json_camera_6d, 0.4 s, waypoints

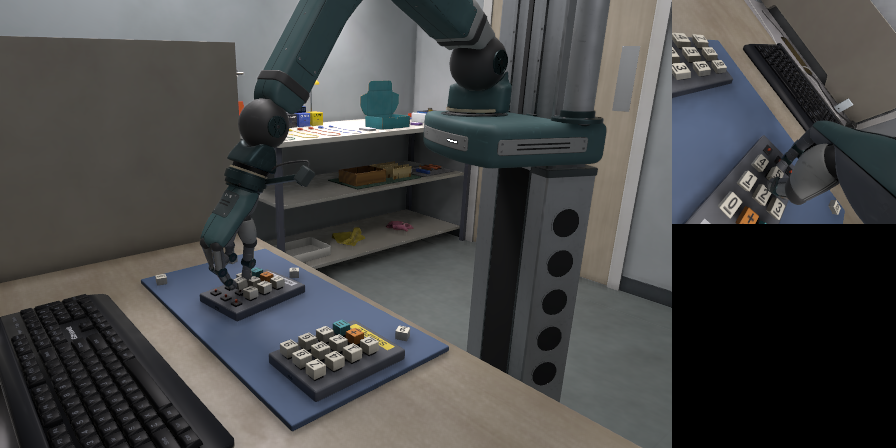R -151 82 777, 10 86 49, -66 43 -61, 4, tips 15 33 125, 16 61 125, 6 44 67. Camera 365, 0 -95 -30
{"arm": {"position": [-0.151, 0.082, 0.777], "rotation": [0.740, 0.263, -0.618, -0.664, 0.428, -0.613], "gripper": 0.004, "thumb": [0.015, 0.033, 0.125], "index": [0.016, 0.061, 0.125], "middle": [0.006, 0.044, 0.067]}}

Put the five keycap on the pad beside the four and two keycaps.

{"arm": {"position": [-0.151, 0.090, 0.780], "rotation": [0.741, 0.261, -0.618, -0.663, 0.428, -0.614], "gripper": 0.000, "thumb": [0.015, 0.038, 0.123], "index": [0.016, 0.055, 0.124], "middle": [0.006, 0.044, 0.067]}}
